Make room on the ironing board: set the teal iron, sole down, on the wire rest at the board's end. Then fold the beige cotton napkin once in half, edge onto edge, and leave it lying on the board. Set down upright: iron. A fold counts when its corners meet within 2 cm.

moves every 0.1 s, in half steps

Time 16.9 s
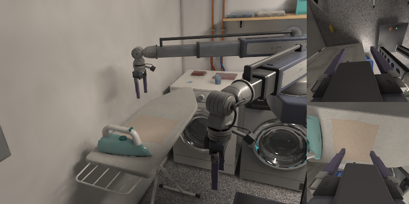C522 R474626581500600500544500590080e499563577 L537626396500600500544500590080e557563412

R500498502 L500498502
L493498514
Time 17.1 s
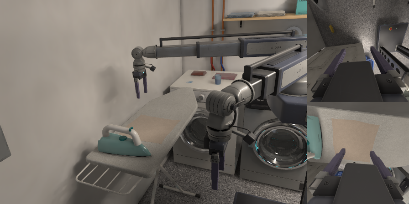C522 R474626581500600500544500590080e499563577 L537626396500600500544500590080e557563412

L479498532
L462498555
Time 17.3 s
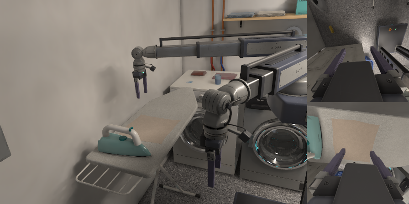C522 R474626581500600500544500590080e499563577 L535626399500600500544500590080e555563415

L447498575
L441498585
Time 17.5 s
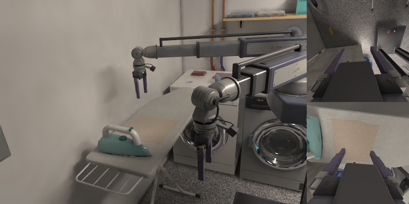C522 R474626581500600500544500590080e499563577 L528626409500600500544500590080e551563421

R502498501 L440498587
L440498587
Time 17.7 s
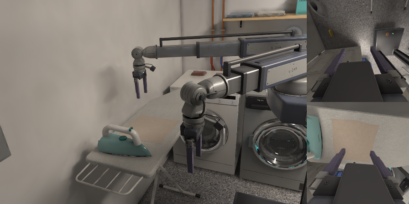C522 R474626581500600500544500590080e499563577 L522626418501600500544500590080e545563428

L439498586
L440498587500502502500
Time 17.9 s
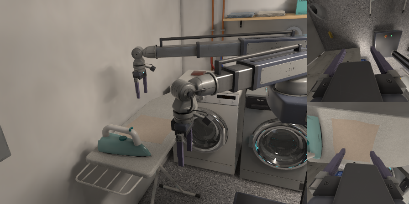C522 R474626581500600500544500590080e499563577 L515626427500600500544500590080e540563435

L440498587
L440498587
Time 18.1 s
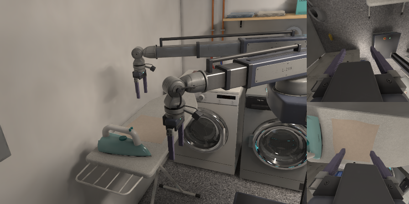C522 R474626581500600500544500590080e499563577 L508626437500600499545501589080e534563443

L439498586
L441498585
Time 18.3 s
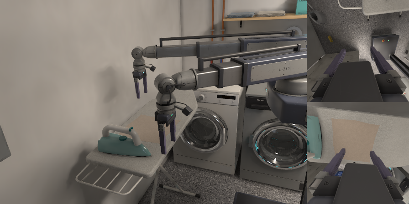C522 R474626581500600500544500590080e499563577 L502626446500600499545501589080e528563450

L440498587
L440498587
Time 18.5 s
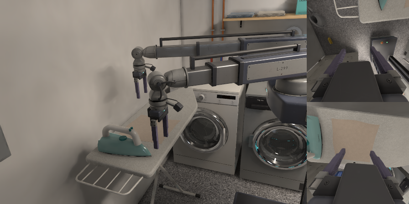C522 R474626581500600500544500590080e499563577 L497626453500600499545501589080e522563457

L439498586
L439498586
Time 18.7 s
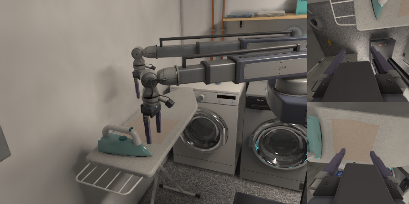C522 R474626581500600500544500590080e499563577 L490626462500600499545501589080e515563465

L439498586502502500500
L439498586
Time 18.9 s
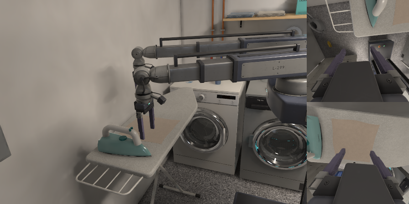C522 R474626581500600500544500590080e499563577 L482626473501600500545500589080e508563472

L441498585
L442498587
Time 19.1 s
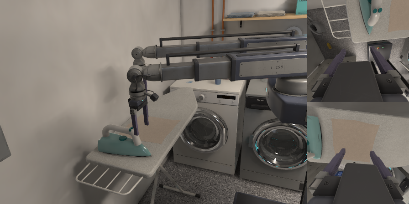C522 R474626581500600500544500590080e499563577 L475626482501600500545500589080e502563479

L440498587
L439498586
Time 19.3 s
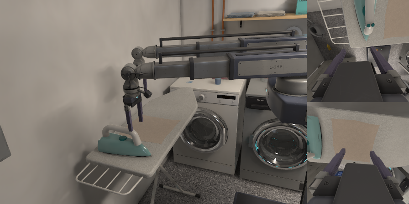C522 R474626581500600500544500590080e499563577 L468626492501600500545500589080e495563487

L439498586
L441498585
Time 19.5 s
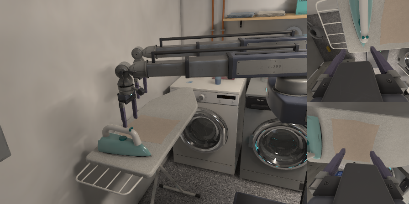C522 R474626581500600500544500590080e499563577 L462626501501600500545500589080e488563495

L441498585500502502500
L449496575
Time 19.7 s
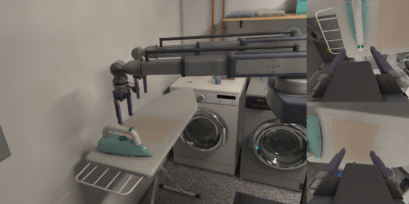C522 R474626581500600500544500590080e499563577 L455626510500600500546500589080e482563503

L462496555
L481496530500500500500
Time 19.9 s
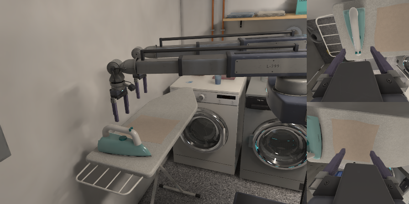C522 R474626581500600500544500590080e499563577 L451626515500600500546500589080e477563509

L495496512
hold
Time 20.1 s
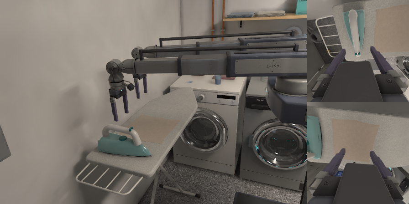C522 R474626581500600500544500590080e499563577 L451626516500600500546500589080e476563510

hold
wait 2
R502498500 L502498500
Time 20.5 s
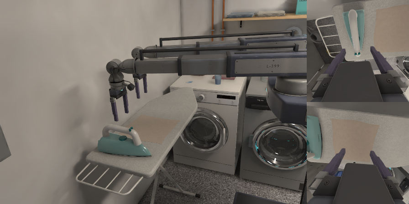C522 R474626581500600500544500590080e499563577 L451626516500600500546500589080e476563510

R502508500e500510500 L502506500e500510498
R502522500e500526500 L502522500e500526500
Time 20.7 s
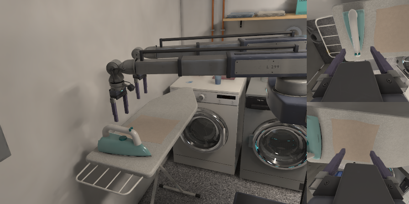C522 R474628581500600500544500590080e499564577 L451628516500600500546500589080e476564510

R502538500e500538500 L502538500e500538500
R502550500e500544500 L502550500e500544500
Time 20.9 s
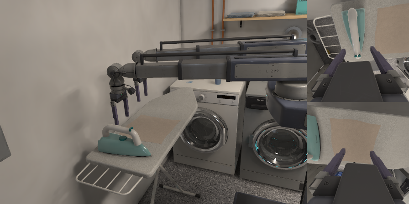C522 R474632581500600500544500590080e499568577 L451632516500600500546500589080e476568510

R502556501e500546500 L502556501e500546500
R502556501e500546500 L502556501e500546500
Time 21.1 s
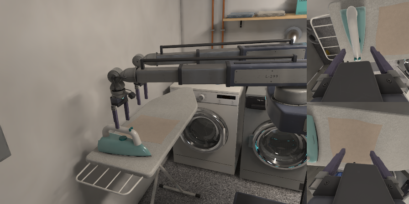C522 R474637581500600500544500590080e499573577 L451637516500600500546500589080e476573510

R502554501e500544500 L502552501e500544500
R502554500e500544500 L502554500e500544500
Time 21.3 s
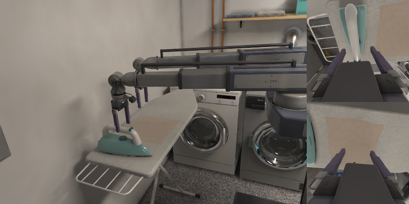C522 R474642581500600500544500590080e499578577 L451642516500600500546500589080e476578510

R502552500e500544500 L502550500e500544500
R502542500e500544500 L502542500e500544500
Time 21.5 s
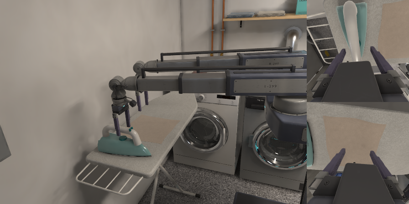C522 R474647581500600500544500590080e499583577 L451647516500600500546500589080e476583510

R502526500e500528500 L502526500e500528500
hold
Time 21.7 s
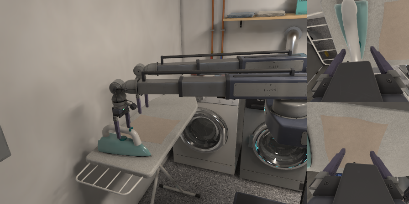C522 R474650581500600500544500590080e499587577 L451650516500600500546500589080e476587510

hold
L502494501
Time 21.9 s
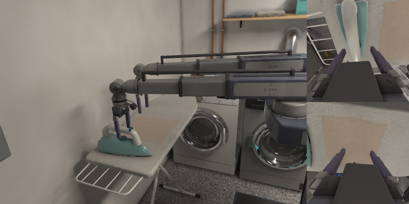C522 R474650581500600500544500590080e499587577 L451650516500600500546500589080e476587510

hold
L502496501500500500476
L497496497500498500500
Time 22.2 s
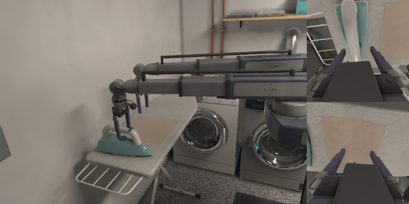C522 R474650581500600500544500590080e499587577 L451650516500600500546500589080e476587510

L488496493500494500460
L486496493500494502460
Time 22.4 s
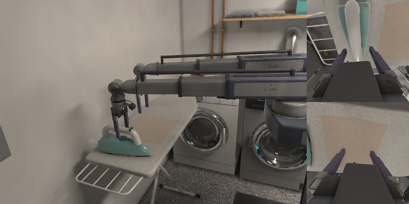C522 R474650581500600500544500590080e499587577 L449650515500600500544500590069e475587510

L493496498500496502460
L502496500500498500460
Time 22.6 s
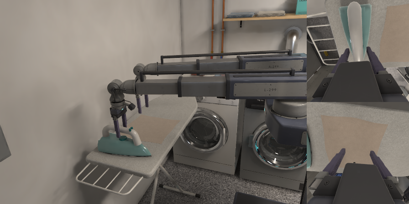C522 R474650581500600500544500590080e499587577 L449650515500600500543500590055e474587509

R502496501 L502496500500500500460
L502496500500500500460
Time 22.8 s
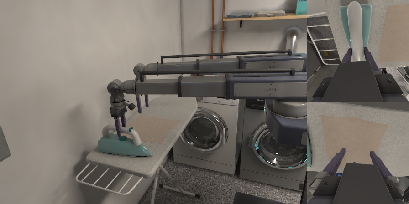C522 R474650581500600500544500590080e499587577 L449650515500600500543500590033e474587509

L502496500500500500463
hold
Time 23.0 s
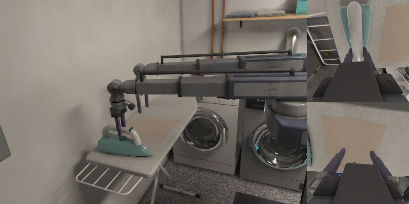C522 R474650581500600500544500590080e499587577 L449650515500600500543500590029e474587509

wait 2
R502494500 L502494500
R502486500e500488500 L502484500e500488500
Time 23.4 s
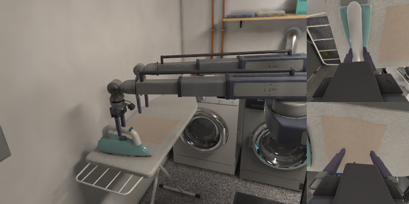C522 R474650581500600500544500590080e499587577 L448650515500600500543500590029e474587509

R504470499e500474500 L504470499e500474500
R504460501e500466500 L506460500e500466500
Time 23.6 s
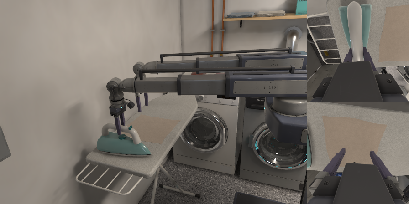C522 R474647581500600500544500590080e499584577 L449647514500600500543500590029e474584509

R504464501e500470500 L504456501e500470500
Re500486500 Le498486500
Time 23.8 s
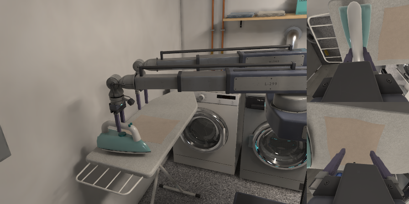C522 R474643581500600500544500590080e499581577 L449643514500600500543500590029e474581509

hold
hold
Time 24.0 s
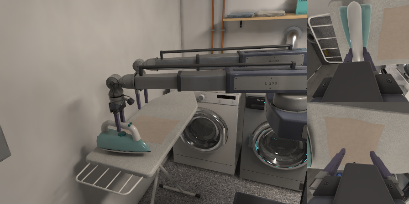C522 R474643581500600500544500590080e499580577 L448643514500600500543500590029e474580509

hold
L504490501
L503490497
L496490483
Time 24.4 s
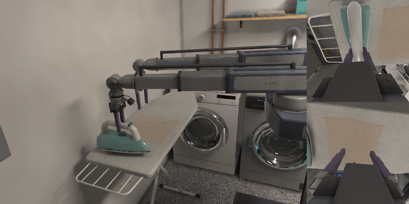C522 R474643581500600500544500590080e499580577 L448643514500600500543500590029e474580509

L486490462
R504498499 L475490440
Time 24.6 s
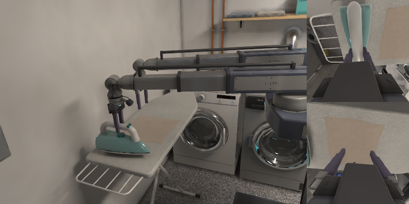C522 R474643581500600500544500590080e499580577 L447643512500600500543500590029e472580506

L467490426
L465490418
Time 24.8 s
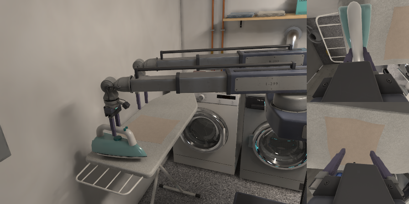C522 R474643581500600500544500590080e499580577 L443643503500600500543500590029e469580499

L465490420
L465490420
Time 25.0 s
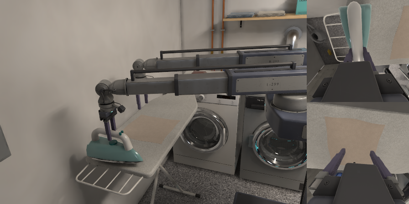C522 R474643581500600500544500590080e499580577 L439643494500600500543500590029e465580491

L465490420
L465490418
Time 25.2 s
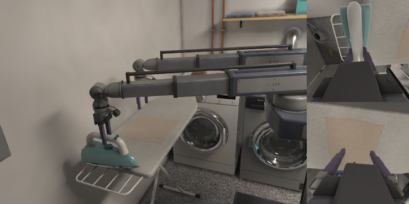C522 R474643581500600500544500590080e499580577 L435643485500600500543500590029e460580484

L467490426
L475490440
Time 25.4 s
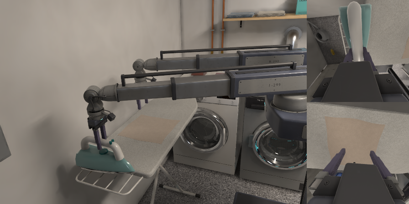C522 R474643581500600500544500590080e499580577 L431643477500600500543500590029e456580477

L483490459
L495490481
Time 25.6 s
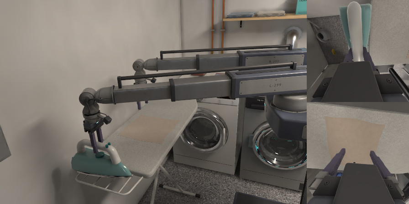C522 R474643581500600500544500590080e499580577 L429643473500600500543500590029e454580472

hold
hold
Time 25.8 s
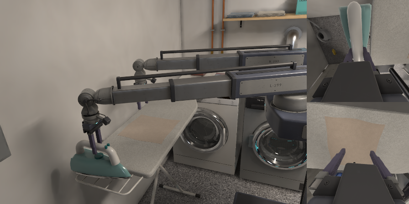C522 R474643581500600500544500590080e499580577 L428643471500600500543500590029e454580472

hold
hold
R502508501e498514500 L502500501e498514499
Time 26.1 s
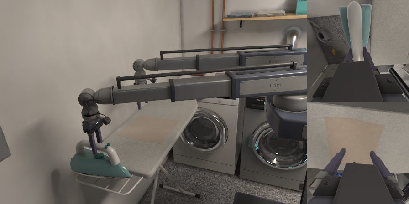C522 R474643581500600500544500590080e499580577 L428643471500600500543500590029e454580472

R504526501e498528500 L502516501e498528499
R504542501e500540500 L502534501e498540499
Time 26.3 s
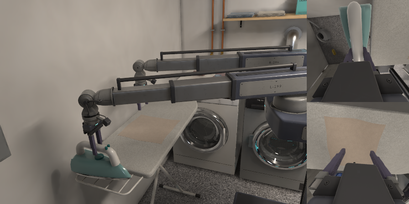C522 R474646581500600500544500590080e499583577 L428646471500600500543500590029e454583472

R502548501e500546500 L504538501e500546498
R502542501e498546500 L504534501e500546498
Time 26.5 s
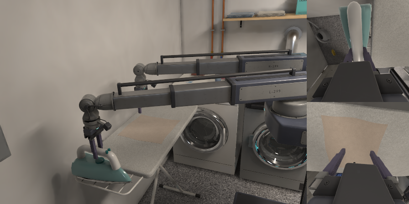C522 R474651581500600500544500590080e499588577 L428651471500600500543500590029e454588472

R504528501e500532500 L504518501e500532498
Re500514500 Le498514499
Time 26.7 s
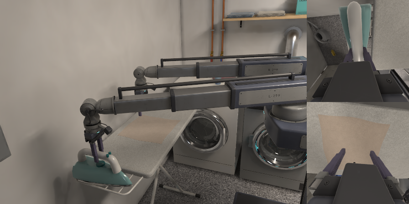C522 R474654581500600500544500590080e499591577 L428654471500600500543500590029e454591472

Re500506500 Le498506499
Re500508500 Le498508499
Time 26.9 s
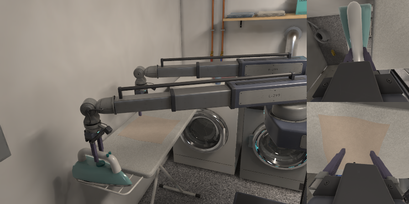C522 R474654581500600500544500590080e499591577 L428654471500600500543500590029e454591472

Re500510500 Le498510499
Re500510500 Le498510499
Re500510500 Le498510499
Re500510500 L504496501e498510499
Re500510500 L504504501500500500540e498510499
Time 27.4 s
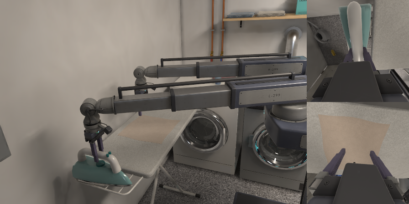C522 R474654581500600500544500590080e499591577 L428654471500600500543500590029e454591472

L504504501500500500540
L502500501500500500540
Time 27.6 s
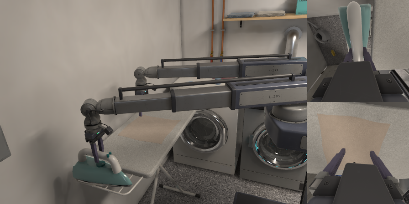C522 R474655581500600500544500590080e499592577 L428655471500600500543500590030e454592472

L501498498500498500540
L501498498500498500540
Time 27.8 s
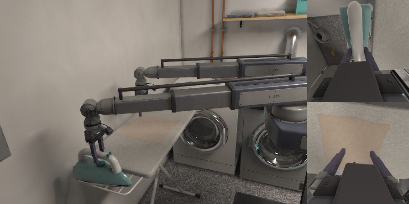C522 R474655581500600500544500590080e499592577 L428655471500600500543500590038e454592471

L502496500500500500540
L502496501500500500533
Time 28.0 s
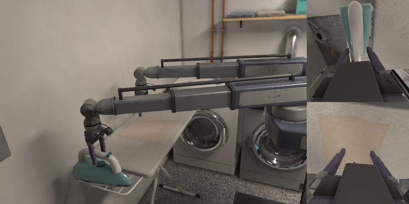C522 R474655581500600500544500590080e499592577 L428655471500600500543500590061e454592471

hold
hold
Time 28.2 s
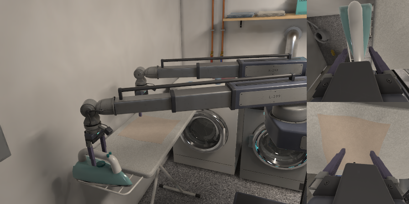C522 R474655581500600500544500590080e499592577 L428655471500600500542500591073e454592471

hold
L502496501
